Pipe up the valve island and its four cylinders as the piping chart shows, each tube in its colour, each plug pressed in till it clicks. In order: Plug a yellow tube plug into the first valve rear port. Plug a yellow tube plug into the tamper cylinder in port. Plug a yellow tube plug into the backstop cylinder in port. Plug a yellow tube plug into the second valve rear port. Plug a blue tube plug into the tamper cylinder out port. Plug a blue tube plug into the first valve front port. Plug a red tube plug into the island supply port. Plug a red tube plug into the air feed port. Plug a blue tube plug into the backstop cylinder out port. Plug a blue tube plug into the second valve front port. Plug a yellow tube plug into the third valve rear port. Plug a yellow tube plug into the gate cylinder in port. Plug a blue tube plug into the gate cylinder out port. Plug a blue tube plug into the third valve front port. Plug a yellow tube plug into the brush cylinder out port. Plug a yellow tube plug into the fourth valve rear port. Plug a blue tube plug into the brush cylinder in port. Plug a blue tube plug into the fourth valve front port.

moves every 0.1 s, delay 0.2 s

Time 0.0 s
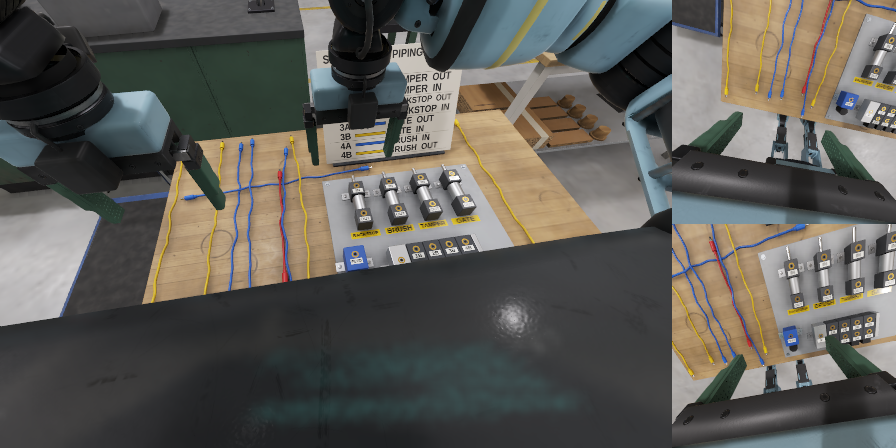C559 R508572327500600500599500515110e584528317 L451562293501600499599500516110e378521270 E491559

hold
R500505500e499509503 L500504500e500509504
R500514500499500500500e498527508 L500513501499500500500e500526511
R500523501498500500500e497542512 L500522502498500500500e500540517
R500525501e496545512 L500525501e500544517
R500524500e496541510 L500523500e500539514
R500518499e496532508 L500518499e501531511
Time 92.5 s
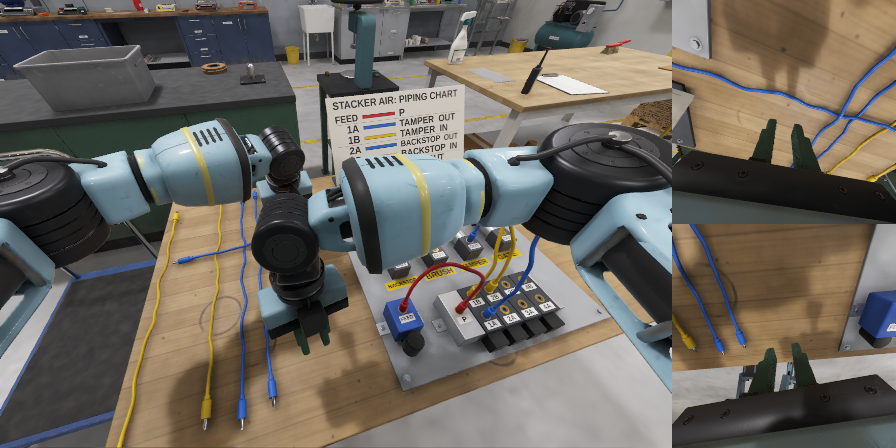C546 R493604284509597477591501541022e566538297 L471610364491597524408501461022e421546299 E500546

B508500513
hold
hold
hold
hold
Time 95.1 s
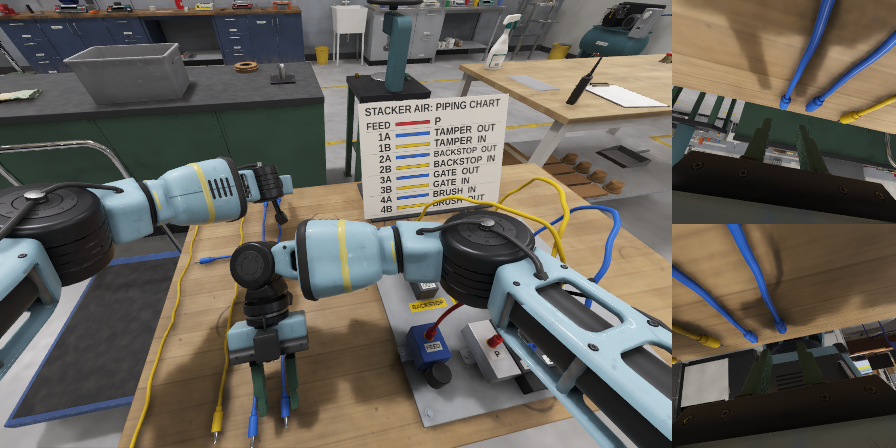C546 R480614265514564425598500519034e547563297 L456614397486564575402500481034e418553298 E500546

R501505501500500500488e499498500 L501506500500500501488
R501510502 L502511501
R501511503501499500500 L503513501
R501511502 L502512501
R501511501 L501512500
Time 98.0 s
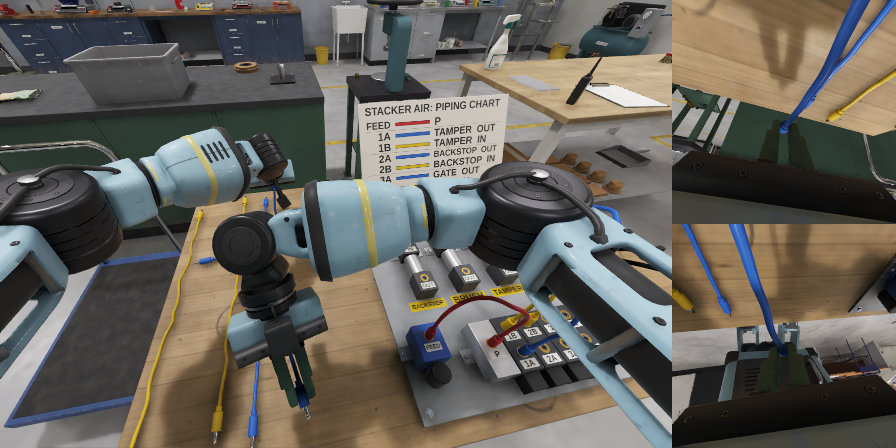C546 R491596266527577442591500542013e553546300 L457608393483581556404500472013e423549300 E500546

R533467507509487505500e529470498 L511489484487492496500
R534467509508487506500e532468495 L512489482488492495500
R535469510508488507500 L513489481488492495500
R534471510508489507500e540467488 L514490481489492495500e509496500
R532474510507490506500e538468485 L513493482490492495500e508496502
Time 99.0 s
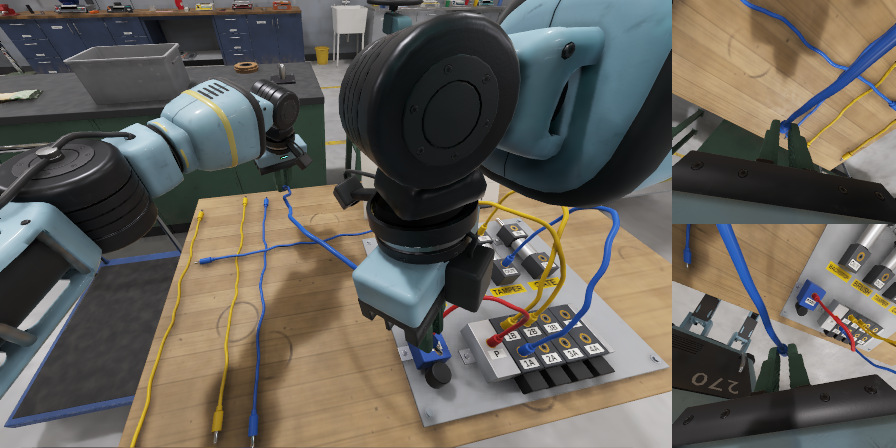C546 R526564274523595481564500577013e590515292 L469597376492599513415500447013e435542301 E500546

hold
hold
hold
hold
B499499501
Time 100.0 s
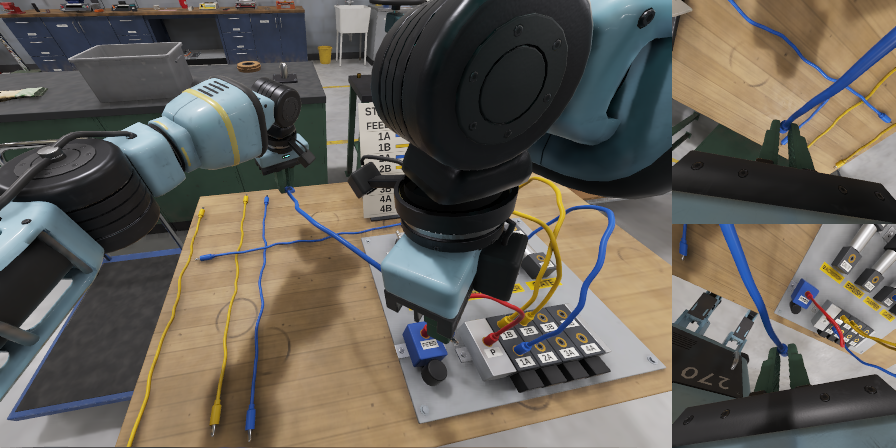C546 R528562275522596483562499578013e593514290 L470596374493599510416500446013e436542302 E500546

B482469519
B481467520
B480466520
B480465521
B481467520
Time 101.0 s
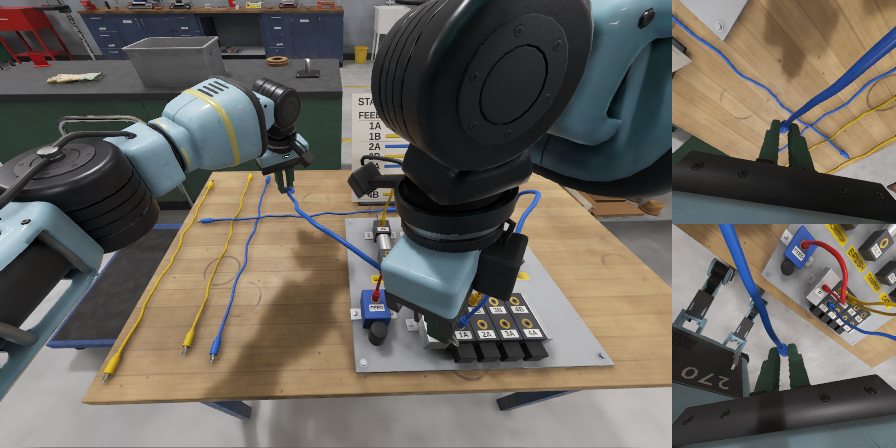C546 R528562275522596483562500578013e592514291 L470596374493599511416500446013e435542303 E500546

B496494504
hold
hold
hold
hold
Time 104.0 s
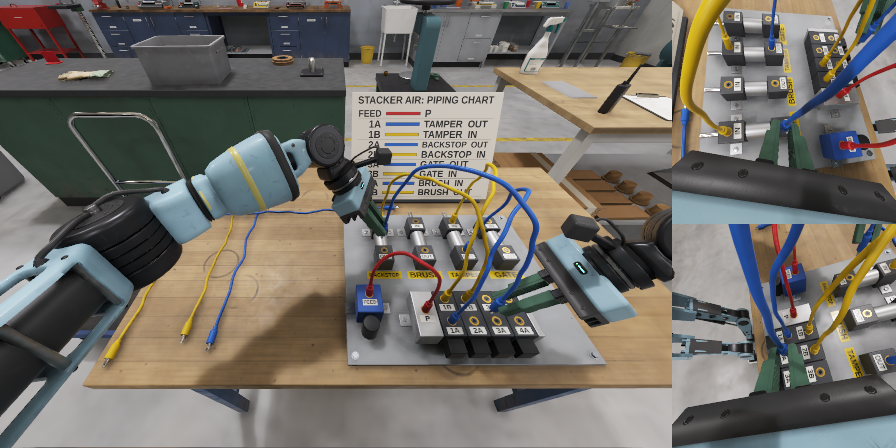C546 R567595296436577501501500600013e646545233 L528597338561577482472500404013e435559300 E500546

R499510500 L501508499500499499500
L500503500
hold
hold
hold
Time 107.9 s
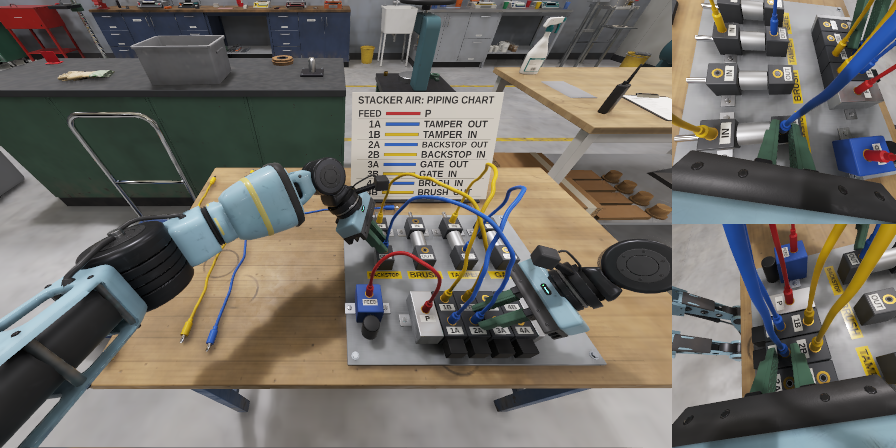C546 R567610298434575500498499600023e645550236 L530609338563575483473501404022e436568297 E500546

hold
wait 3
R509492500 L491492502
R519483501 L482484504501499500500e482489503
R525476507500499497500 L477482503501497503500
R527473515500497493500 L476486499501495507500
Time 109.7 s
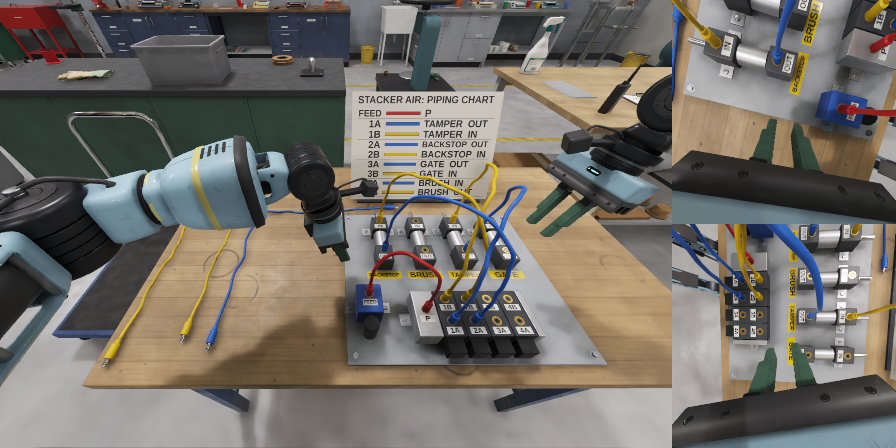C546 R593580326471595493478500597022e637541259 L507605330529596502503501400022e420552299 E500546

R507484540505493485500 L483503484497490514500
R506485540505493485500e471482529 L483502484497490514500
R504488538505493486500 L485502484497491513500
R503490534506494488500 L487502485497492511500
R502494528505495490500 L489502488497493509500
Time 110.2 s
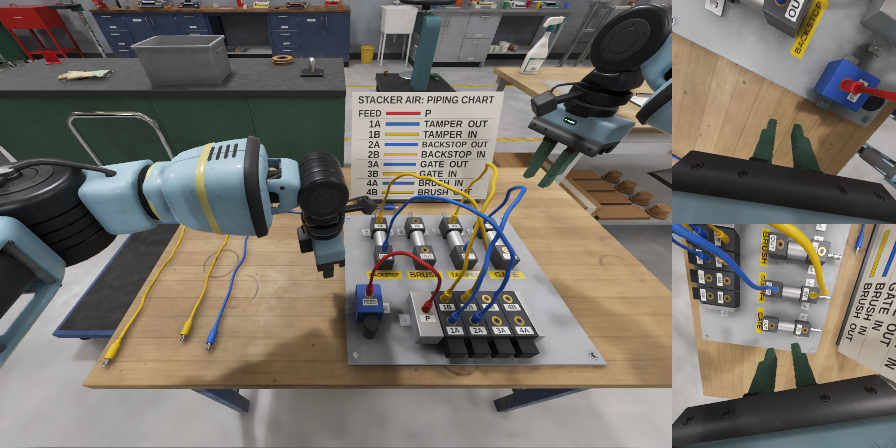C546 R598569349501600500463500593022e622533276 L496607320499600501524501403022e422546300 E500546

R501495522504496492500 L492501491497495507500
R500497513503498495500 L496501495498498504500
hold
hold
hold
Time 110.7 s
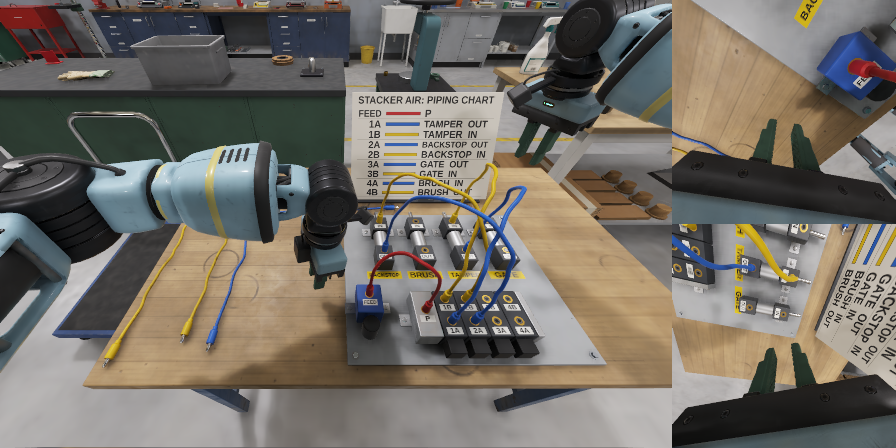C546 R599566361514599507457500590022e612529284 L492608315486599496533501405022e424545300 E500546

L500500500 B501501503
B505502511
B509505523
B514507536
B518510547
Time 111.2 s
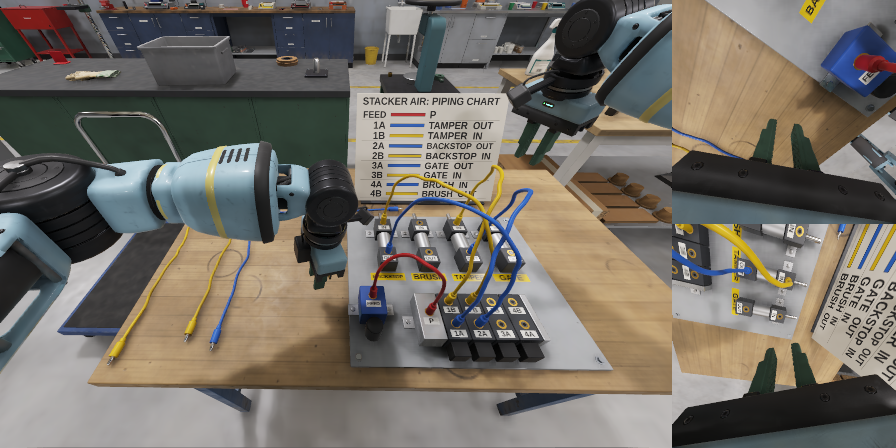C546 R599566361514599508457499590022e613529283 L492607315486599496533501405022e425545301 E500546

B522512556
B525514564
B527515569
B528516573
B528516575
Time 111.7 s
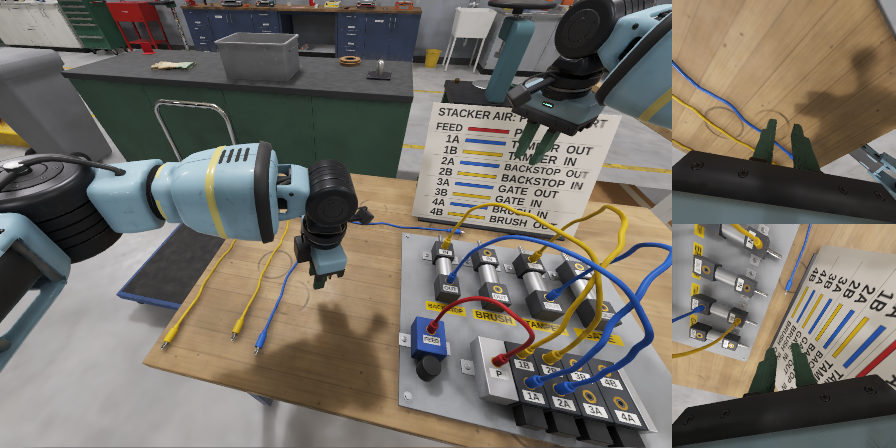C546 R599566361514599507457499590022e615529280 L492608315486599496533501405022e428545301 E500546

B528516574
B527515572
B526514568
B523513561
B520511552
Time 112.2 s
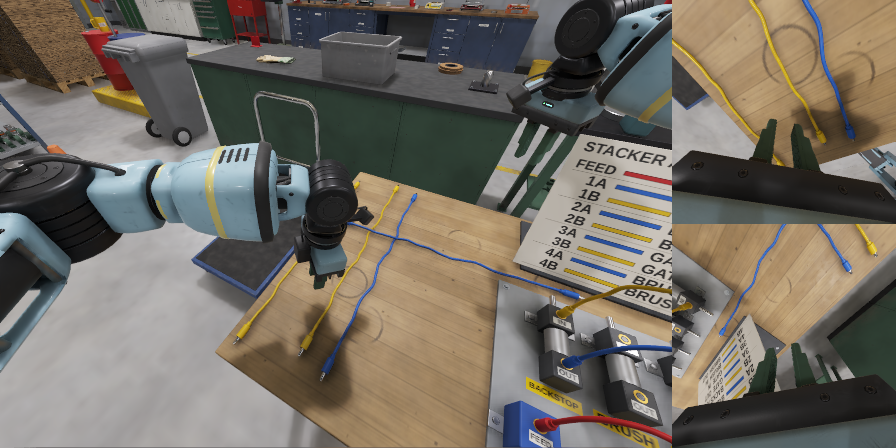C546 R599566360514599507457500590022e615529280 L492608315487599496532501405022e428545300 E500546

B516509542
B512507532
B508504520
B503501508
hold
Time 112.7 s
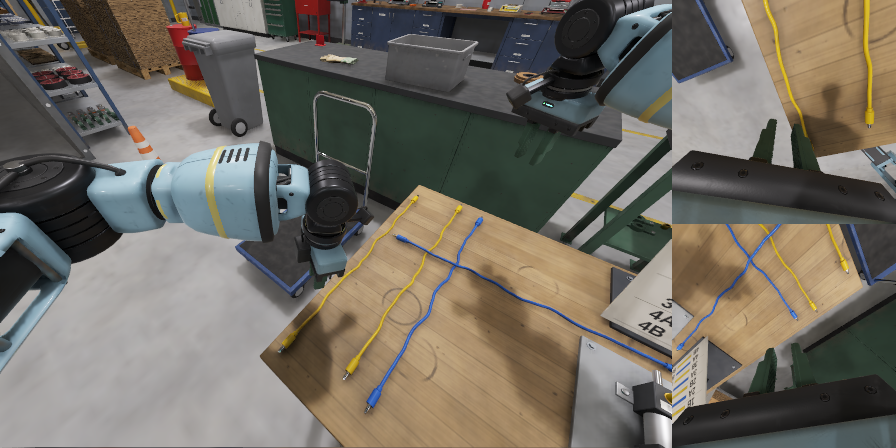C546 R599566360514599507457500590022e613529283 L492608315487599496532501405022e426545300 E500546

hold
R500500500
hold
hold
hold
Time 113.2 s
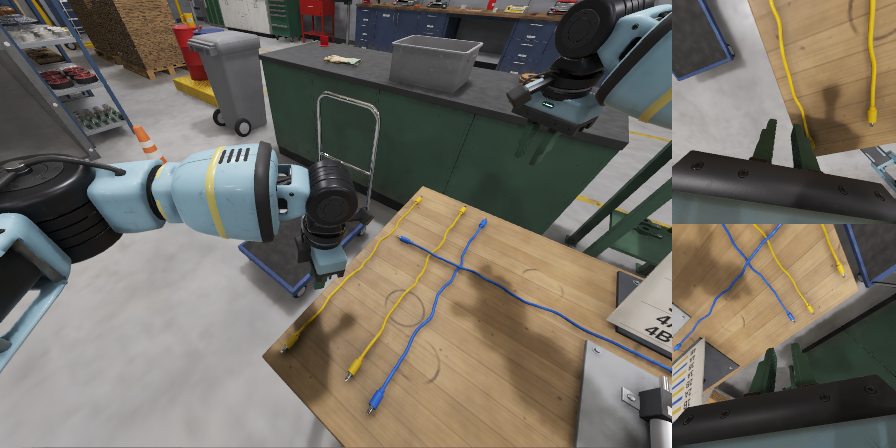C546 R599566361514599507457499590022e612529284 L492608315486599496532501405022e424545300 E500546

hold
R495506506501498497512 L498500496499498503512
R490513513503496494500 L495500492498495506500
R485519518505495491500 L493501488496493509500
R483522520506494490500 L492501485495492511500
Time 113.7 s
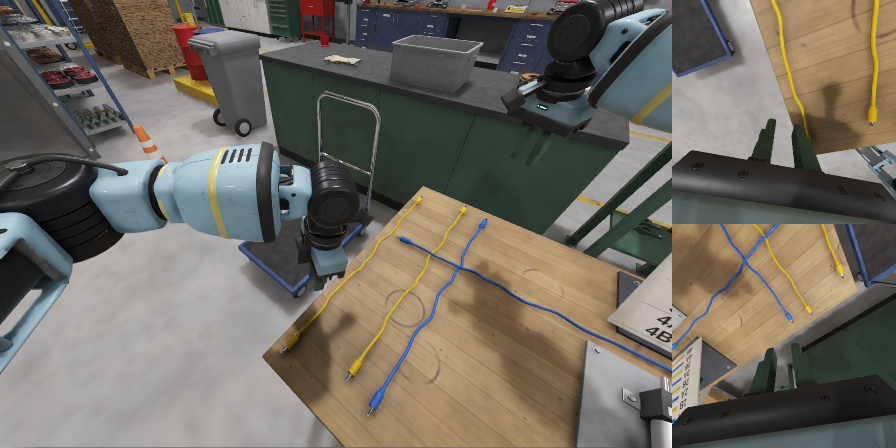C546 R597568363517598509455500589028e611529285 L491608314483598495535501406031e425545300 E500546

R480525522506493489500 L492500484494491512500
R480526523507493489500 L491500484494490512500e512494501
R479527523508493489500 L491500484493490512500e513488501
R479526523508492489500 L492500484493491512500e514487501
R478527522508492489500 L492500484492491512500e515491501
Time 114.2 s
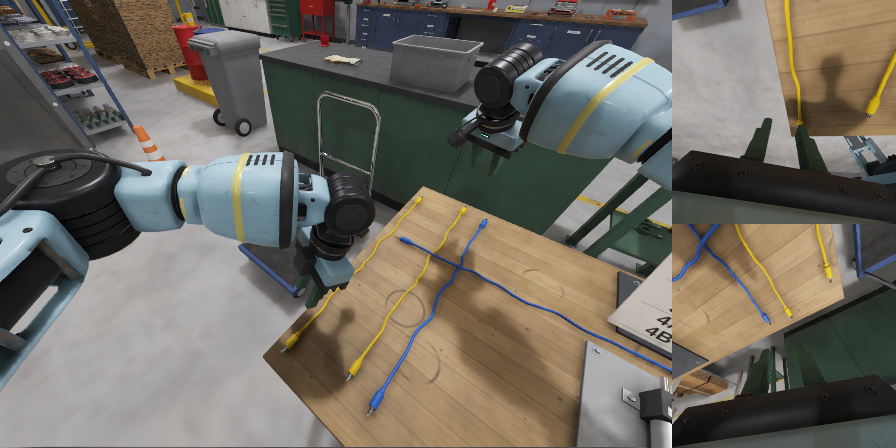C546 R587581374534591523445500583034e602535291 L487608306465592481550501413034e431544301 E500546

R478526522509493489500 L492499484492490511500e511491500
R477527520509493490500 L493499484491490510500e512492500
R477528519509492491500 L493499485491490510500e513493500
R478530519509492491500 L494502485491491510500e512498500
R480530517509493492500 L494505487492492508500e507504500
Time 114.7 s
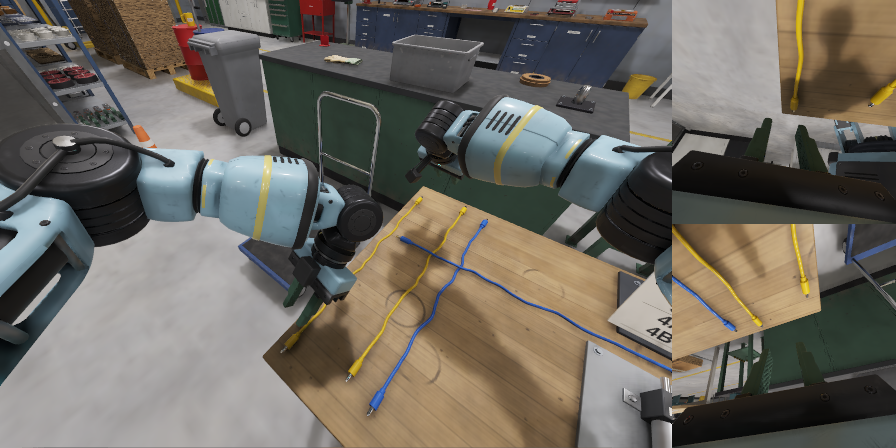C546 R575596386547578542433500574034e590542297 L482608297452578459565500424034e438538301 E500546

R483529514507495493500 L495509489493493506500
R487525510505496495500 L496511492495494505500
R492522506503497497500 L498513495497497503500
R497516503 L499512498498499501500
R499509501 L500508499
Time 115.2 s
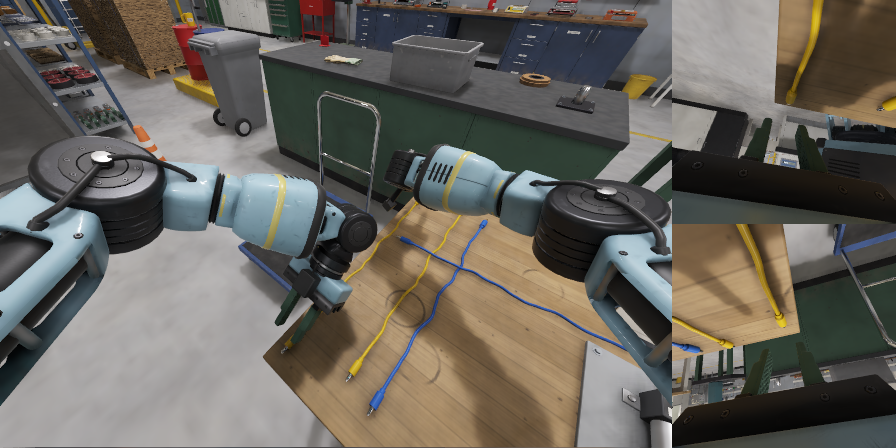C546 R566611394551565556426500567034e577553299 L480612291449565444574500433034e441542301 E500546

R500503500501500500500 L500503500500500500500
L500500500
hold
R500501500500500500488 L500500500500500500488
R501505500499499500500 L501504501500499500500
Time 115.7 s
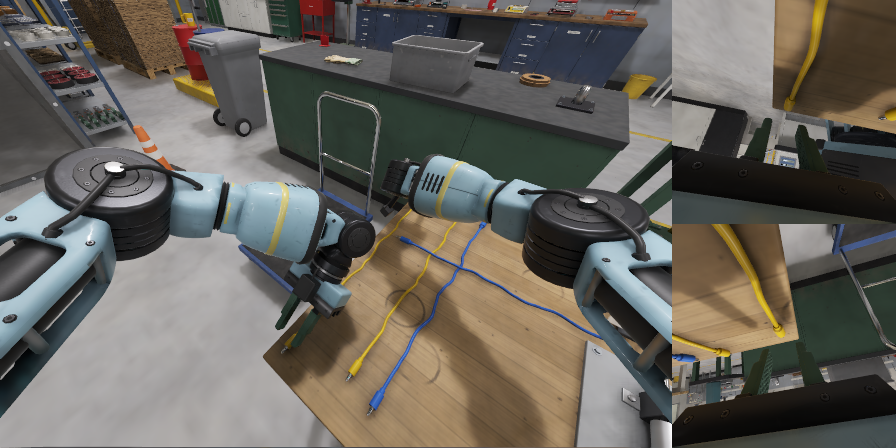C546 R565615394551564558425500566034e574556299 L479615290449564443575500433034e442544301 E500546

R502509501499498500500 L502509501500498500500
R503511501500498500500 L502511500500497500500
R502511501500498500500 L502511500501497500500
R501510500 L501511501
R500510500 L500510501
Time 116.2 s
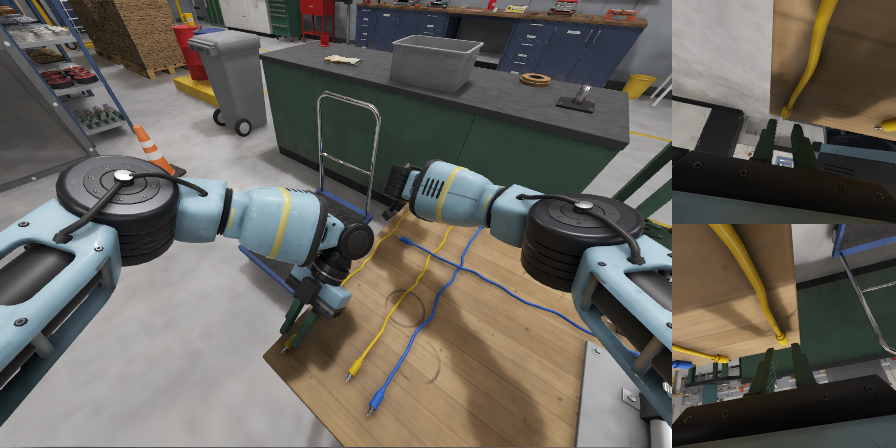C546 R566619395550564558424500565022e575558299 L480618291451564441577500436022e442547301 E500546

R500508500 L500507500
R500504500 L500504500
L500502500
hold
hold
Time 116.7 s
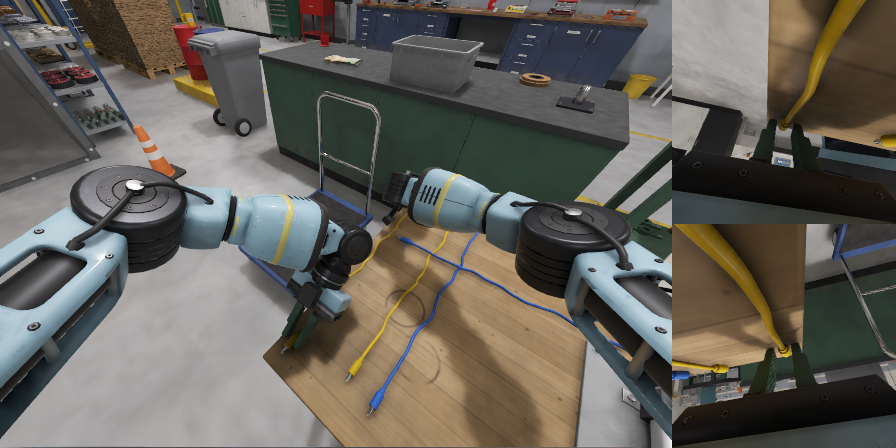C546 R566623395549564559423500564022e574561299 L480622291452565441577500437022e443550301 E500546

R500500500500500500478 L500500500500500500478
hold
hold
hold
hold
hold
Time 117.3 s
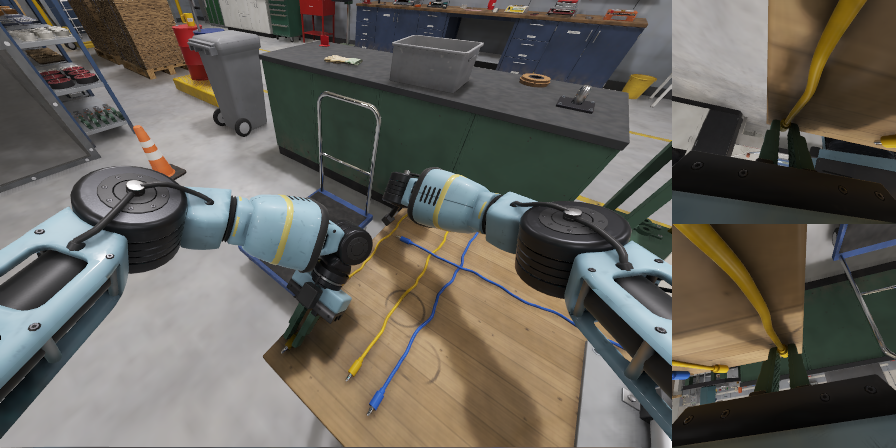C546 R566623395549564559423500564012e574561299 L480622291452565441577500437012e443550301 E500546

R499487499 L501487501e500489501
R498474496499501501500e512480502 L502475502501500499500e497480501
R502464491495503505500e517472502 L505472500506498495500
R505462487490505509500 L507474496510497492500
R507461485487507511500 L508477494513497490500
R508463484487507512500 L508479494514496489500
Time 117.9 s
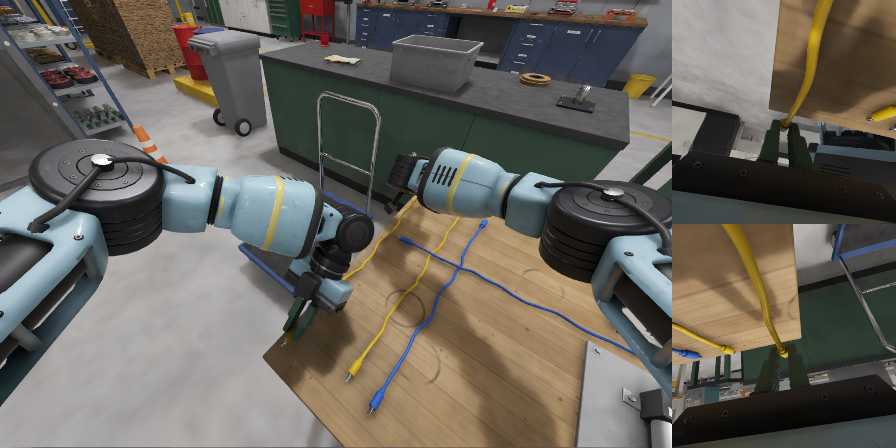C546 R567611392547570554425500566012e578553299 L482613291456571445579501438012e440542301 E500546

R509465483487507512500 L509481495514496489500
R509466481487507513500 L512482495515497489500
R509467478488507513500 L515482497515497489500
R510467476489506513500 L517482498515497489500e491475493
R509467473489506513500e519481492 L519483499515497490500
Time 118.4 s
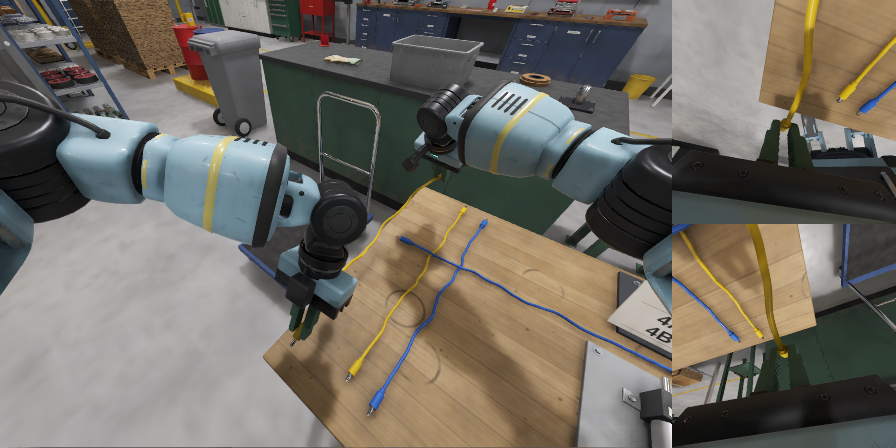C546 R571591382534589529434500576012e587541298 L487602288475590465582501443012e429528299 E500546

R509468471489506514500 L522483500514497490500
R509470473490506513500 L522484501513498491500
R509477474491505512500 L520487500513498492500
R507479478493504510500 L518488501511498493500
R505484482494503508500 L514491501508499494500
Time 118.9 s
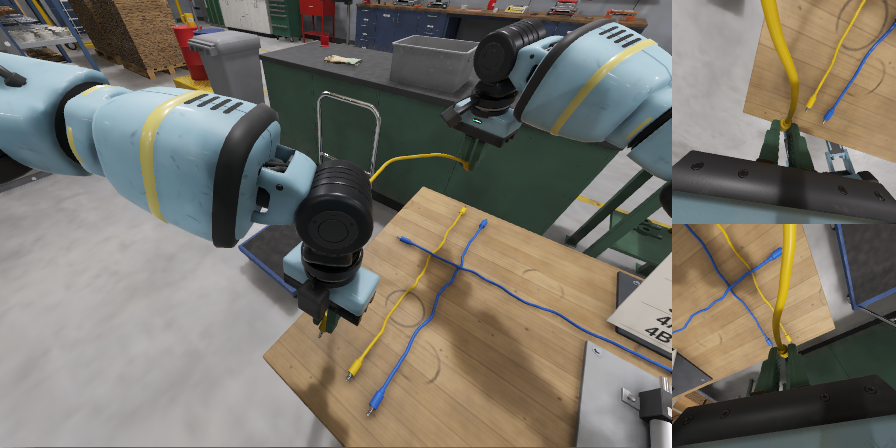C546 R576575369514598510443500582012e598533293 L497593288493599488585500447012e428516296 E500546

R502491490 L508495501
R501497497 L502499501501500499500
hold
hold
hold
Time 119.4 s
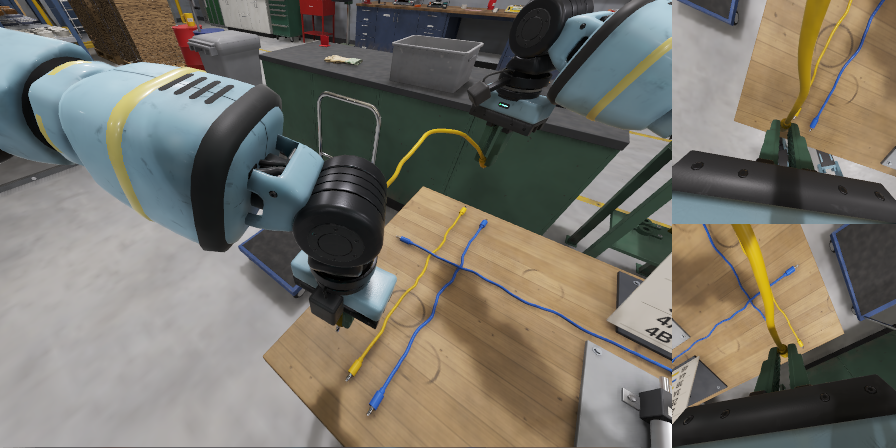C546 R578568361503600502446500584012e604531290 L503589288501600501586499449012e429512295 E500546

hold
B499499500
B496497500
B492493500
B487489500
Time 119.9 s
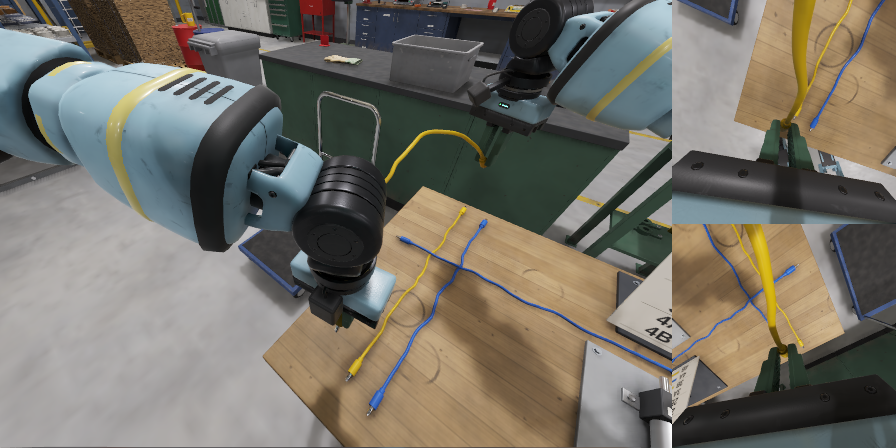C546 R578568361503600502446500584012e604531290 L503590288501600500586499449012e429512295 E500546

B483486500
B480484500
R500500499 B477481500
B473478500
B470475500
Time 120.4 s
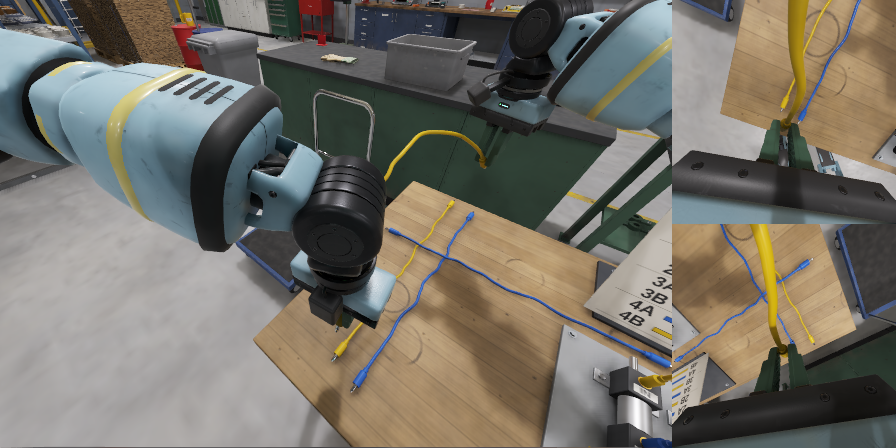C546 R578568361503600502446500584012e603531291 L503590288501600500586499449012e428512296 E500546

B467472500
B464470500
B461468500
B460466500
B458465501
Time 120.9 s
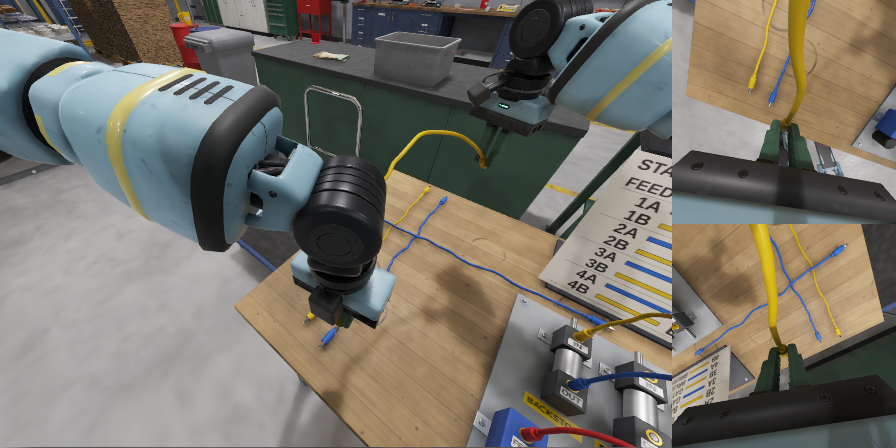C546 R578568361503600502446500584012e602531292 L503590288501600500586499449012e427512297 E500546

B456464501
B455463500
B454462500
B454462500
B454461500
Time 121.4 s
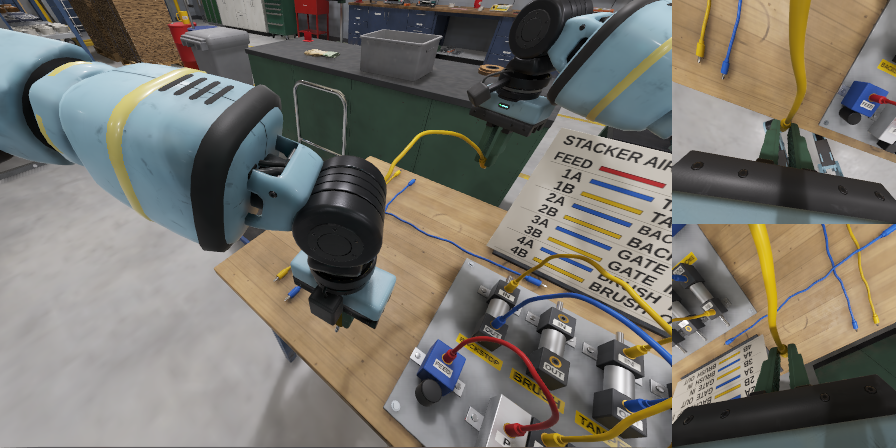C546 R578568361503600502446500584012e602531293 L503589288501600501586499449012e427512297 E500546

B455462500
B455463500
B456464500
B457465500
B459466500
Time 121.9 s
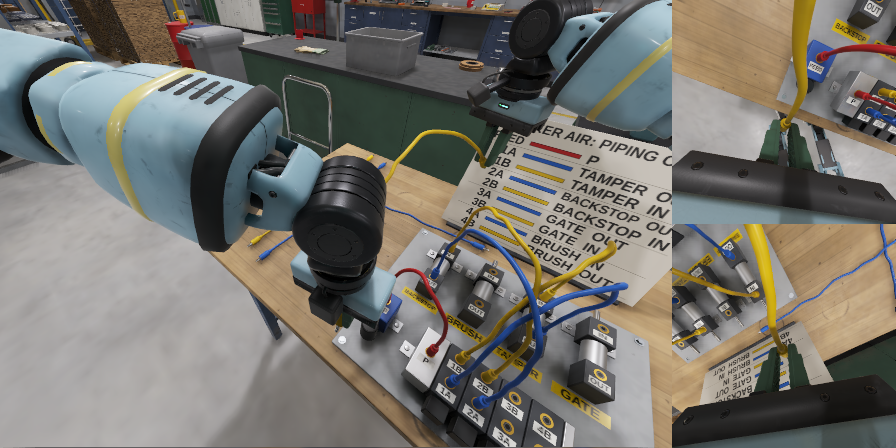C546 R578568361503600502446500584012e604531290 L503590288501600501586499449012e429512295 E500546

B461467500
B464469500
B466472501
B468474501
B472477500
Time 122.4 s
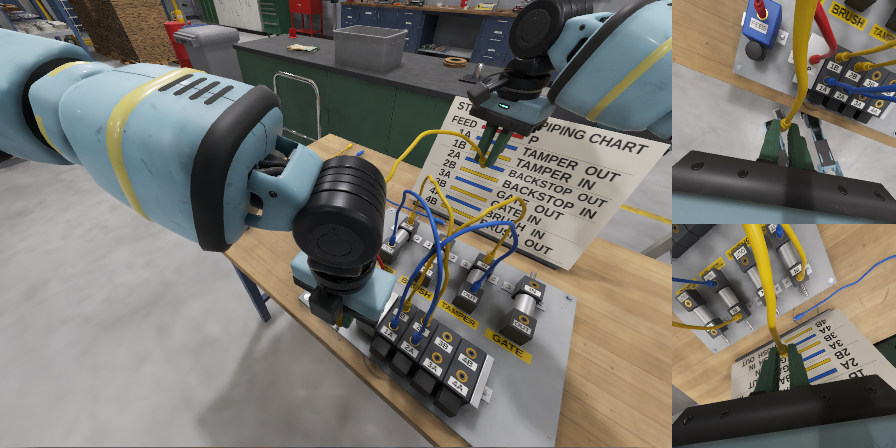C546 R578568361503600502446500584012e602531292 L503589288501600501586499449012e427512297 E500546

B475479500
B479482500
B483486500
B486489500
B490492500
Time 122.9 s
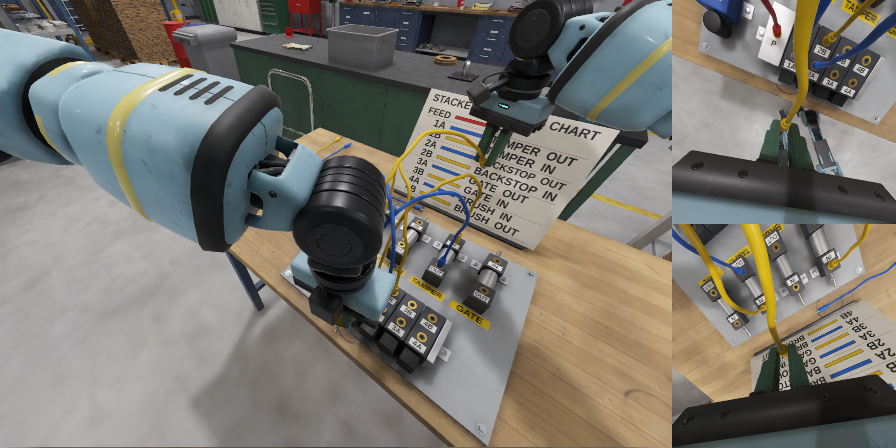C546 R578568361503600502446500584012e603531291 L503589288501600501586500449012e428512296 E500546

B494495500
hold
hold
hold
hold
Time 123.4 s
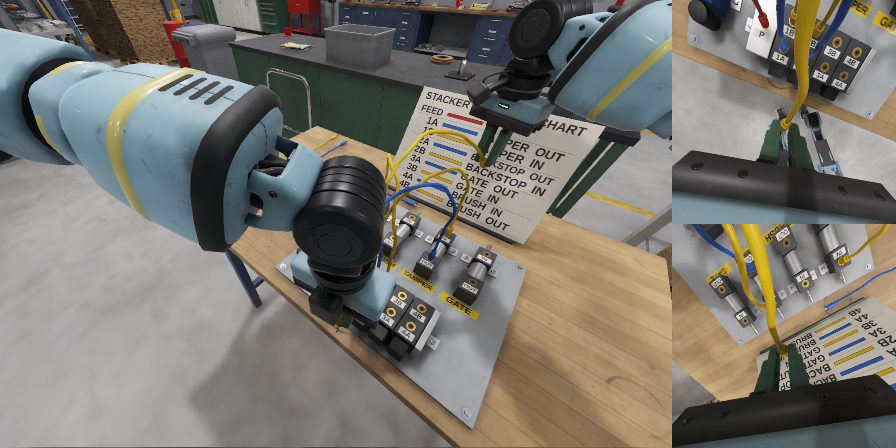C546 R578568361503600502446500584012e604531290 L503589288501600501586499449012e429512295 E500546

hold
hold
R504502494498501503500 L508501502503499498500
R508505488496502507500 L517502504507499496500
R512508483494504511500 L526504505510499494500
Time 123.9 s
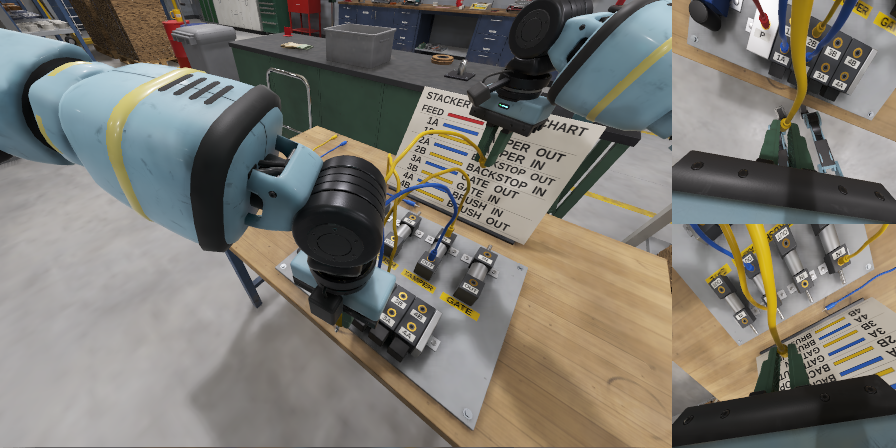C546 R578568361503600502446500584012e604531290 L503589288501600501586499449012e429512295 E500546

R513510480492504513500 L531505507512498493500
R513513478492504514500 L532505509513497492500e527493497
R511516478492505514500 L532506510514498492500e528495497
R509521478492505514500 L531507512514498492500e528500498
R507525479492505515500 L529507515514497492500e527503498
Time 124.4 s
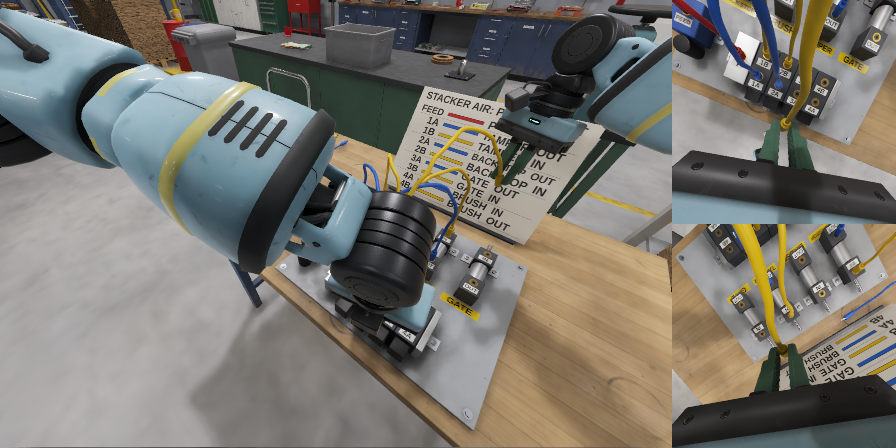C546 R584573352483598491452500588012e614537284 L517592291511597519588499452012e440510294 E500546

R506525481493504515500 L523504518514497493500e521502498
R505524483493504515500 L518501520514498493500e516502498
R503523484494505515500 L513500522513498493500e510502499
R502525485494505514500 L509502521512499494500e508504500
R502526489495503511500 L506507518510499495500
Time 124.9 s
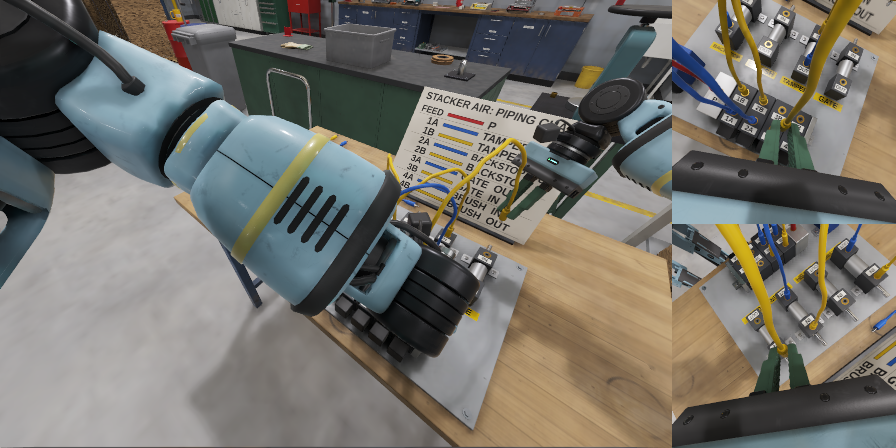C546 R588586341455587481460500592012e624548276 L531595300523586545590499456012e453511293 E500546

R501526493497502507500 L504513512507499497500
R500524496499501504500 L502516507504499498500
R500518498500501502500 L501515503502499499500
R500509500 L500509501501500500500
R500502500
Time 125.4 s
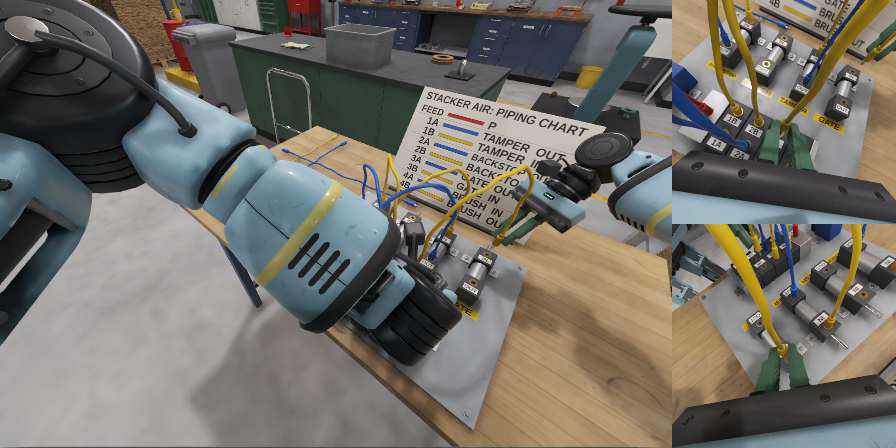C546 R589601335439576478465500594012e627557270 L535601309528576559591499458012e457516294 E500546

R500500500
hold
hold
R501503501 L500503499
R501506501499499500500 L500507499
R501508501 L500509499
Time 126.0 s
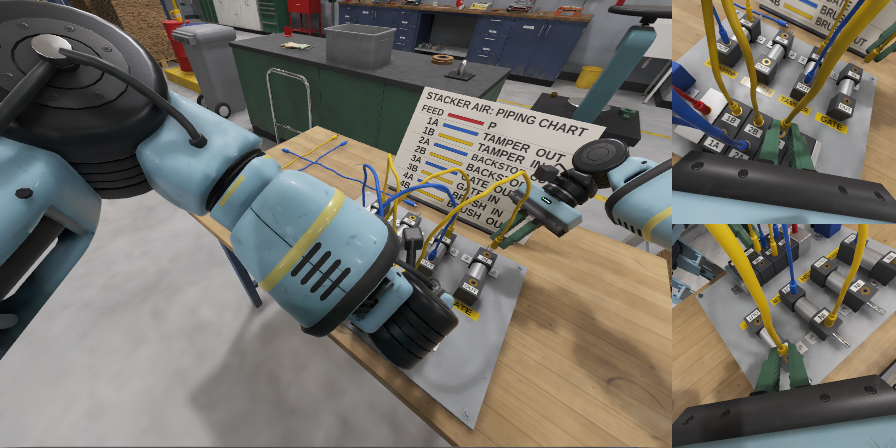C546 R589602335439576478466499594012e627558270 L535602309528576559591499458012e458518295 E500546

R502508502 L500508499e504504500
R501506501 L500507499e502501500
R500505500 L500505500
R500505500 L500505500
R500505500 L500506500
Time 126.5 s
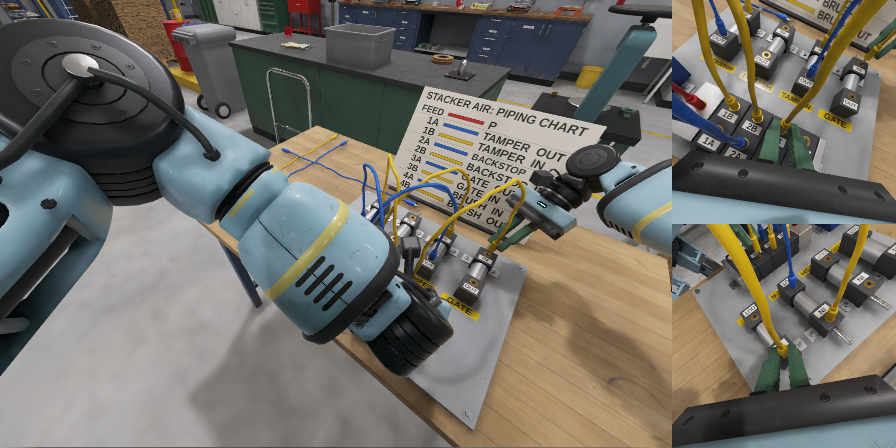C546 R589606336439576477465500594012e626559272 L535606308528576559591500458012e459520295 E500546

R500504500
R500502500
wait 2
R500502500 L500503501
R500504500e500497501 L500505501
R500506500 L500506501
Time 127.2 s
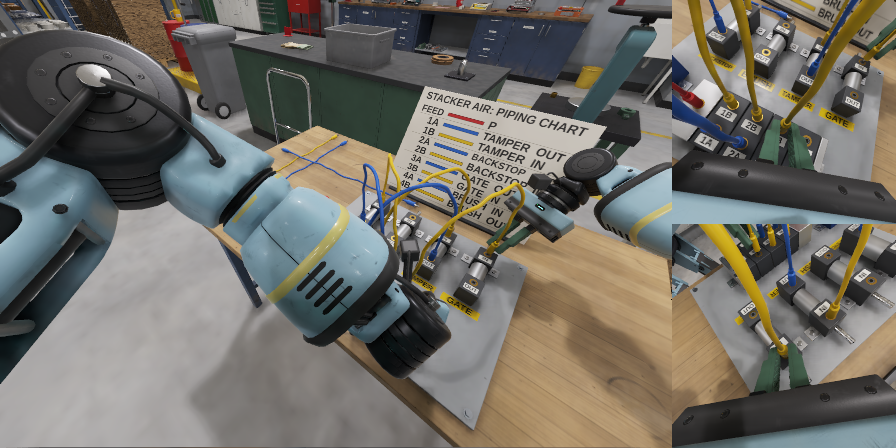C546 R590607336439576477465500594012e626560272 L535608308528575559591499458012e460521295 E500546

R500508500 L500507501
R500509500 L500508501
R500509500 L500509501e499511503
R500510500 L500510501e498515504
R500512500 L500512501e496514505
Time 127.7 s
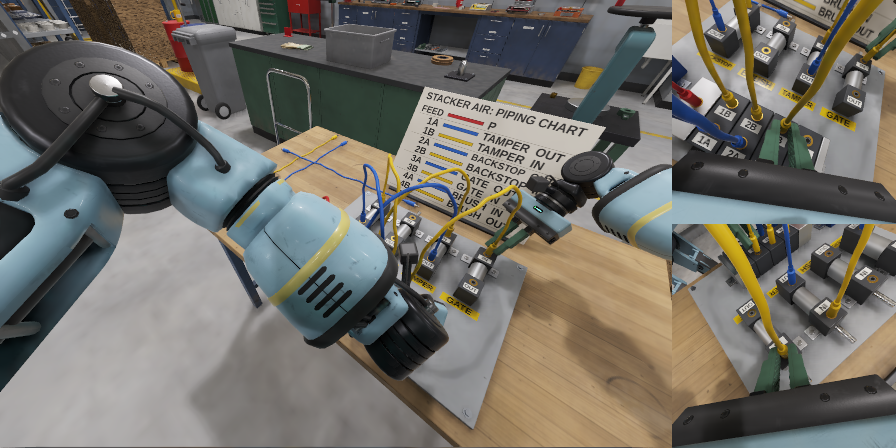C546 R590609336438575477465500594012e626560272 L535609309528575560591499458012e460523296 E500546

R500512500 L500510501e497512503
hold
hold
hold
R501504500 L500505500498500501500
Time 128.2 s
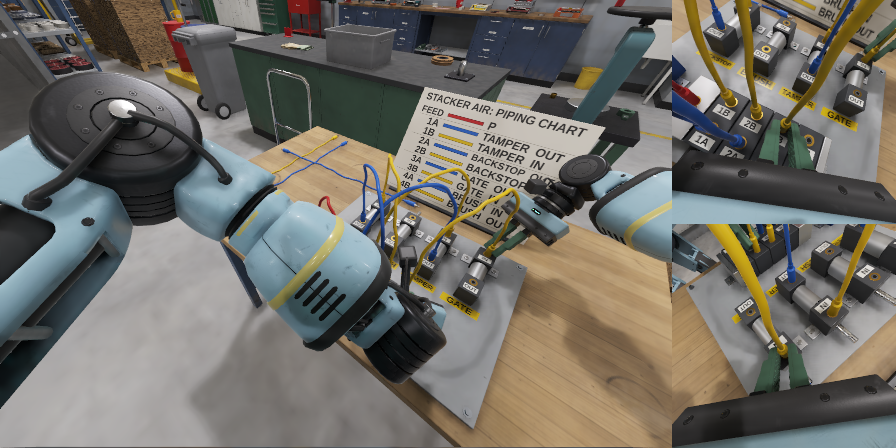C546 R590610336438575477465500594012e625560273 L535611309529574561591499458012e459527298 E500546

R501500499 L500501500499500500500
R501500499500500500500 L500500499500500500500
hold
hold
R501499500499499500510 L500500500500500500510
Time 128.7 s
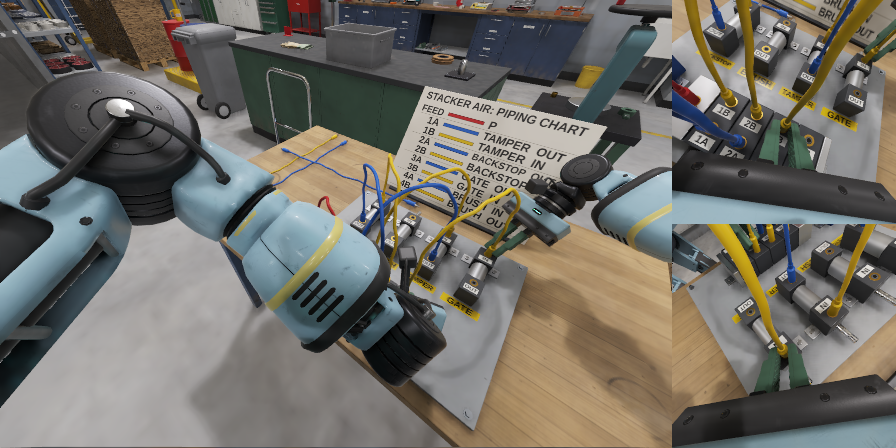C546 R589610335438575477465500594012e626560271 L535610308529574561591499458012e459527297 E500546

hold
R500500499500500499500
hold
R500500500500500500500
hold
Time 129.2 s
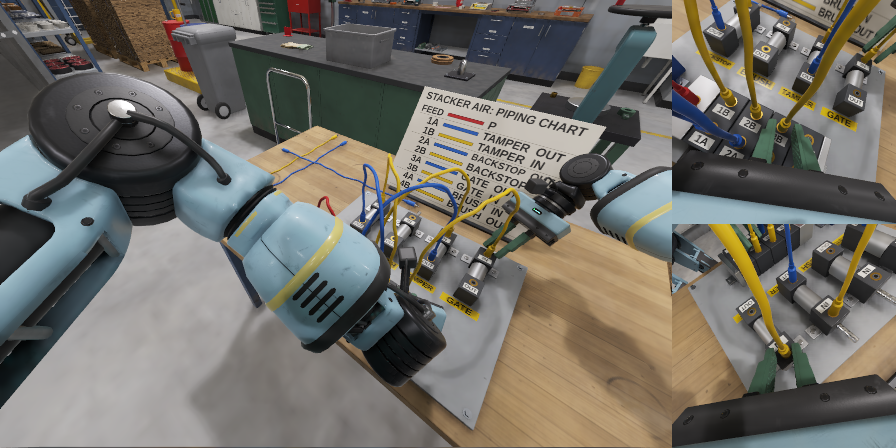C546 R589610335439575477465500594022e625560272 L535611308529574561591499458022e459527297 E500546

hold
hold
R508492503 L496492492
R517484506 L491484484499501501500
R521478505501501498500 L482483480497503502500e484480499
R521477502502503495500 L473487481494506503500e473481500
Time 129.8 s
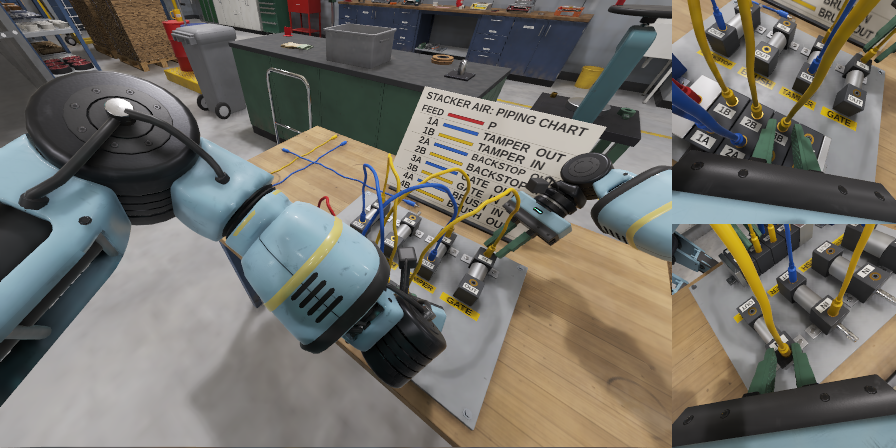C546 R590610336438575476465501593022e625560272 L535610308529574561591499458022e458526297 E500546

R517480498503505492500 L467496487491509505500e463484501
R512484495503505490500 L464504494490511506500e459487500
R510488494503505490500 L463507499489511507500e457488498
R509488494503505490500 L462506502489511508500e458486495
R508489494502506490500 L462504504490512508500e463483491
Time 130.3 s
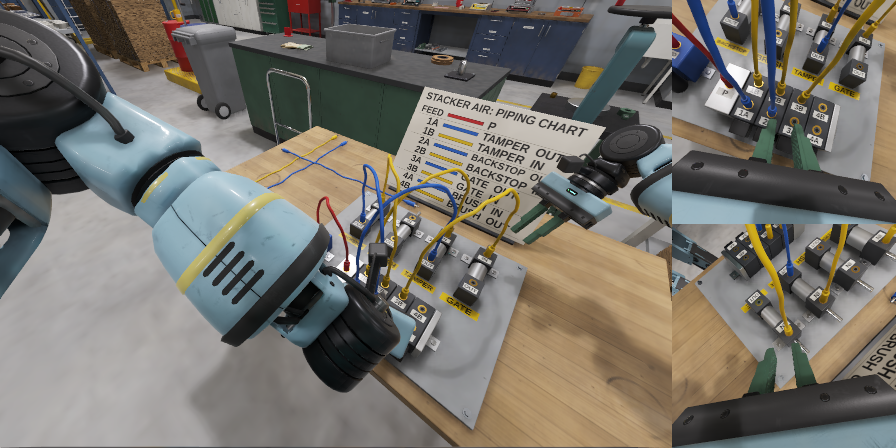C546 R601598336446582483471500596022e630553269 L519605299530583547584500446022e442517297 E500546

R507489494502506490500 L463502507490512508500
R506490495502505490500 L464501511490511509500e470488490
R505490496502505490500 L464499516491511510500e469500493
R503493497502505490500 L464500517491511511500e472505495
R502494497502505490500 L465500518491511511500e478503495
